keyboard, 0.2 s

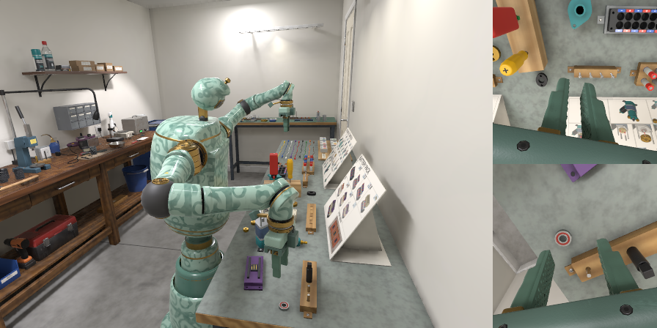R 73 503 670, 0 100 1, 45 0 90, 46. L 204 287 1538, 0 100 0, 43 0 90, 14. Base. Camera 613, -1 29 96, 100 4 0

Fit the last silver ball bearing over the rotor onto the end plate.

R> d2 f35 s21 q2
